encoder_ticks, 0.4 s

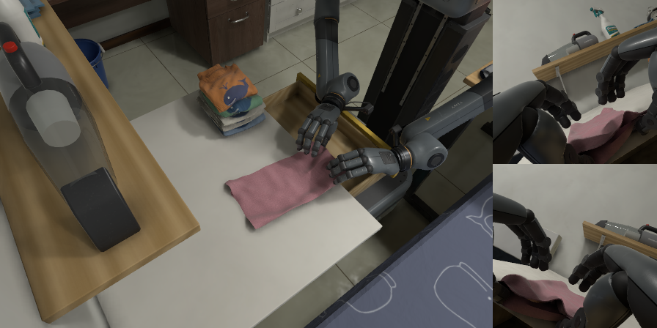R joints -6 18 -56 82 -115 -37 140, 410 84 774, 66 39 -64, 66 11 74, 50, tips 17 14 124, 27 80 125, 6 80 124, -16 80 121. L joints -35 16 -21 99 -13 25 26, 406 166 772, 66 -38 -64, -66 11 -74, 49, tips 17 -14 123, 27 -79 125, 6 -80 124, -16 -80 121. Torso joints 688. Base. Camera 879 423 1496, -34 -47 -82, -81 58 0
1983,2255,1408,2980,738,1621,3643,50,17,14,124,27,80,125,6,80,124,-16,80,121,1649,2232,1808,3180,1901,2338,2340,49,17,-14,123,27,-79,125,6,-80,124,-16,-80,121,688,0,0,2048

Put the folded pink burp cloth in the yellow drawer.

1983,2256,1405,2977,737,1618,3647,41,17,18,124,27,76,125,6,76,124,-15,76,121,1648,2230,1808,3176,1902,2342,2338,41,17,-19,123,26,-74,125,6,-74,124,-15,-74,121,688,0,0,2048
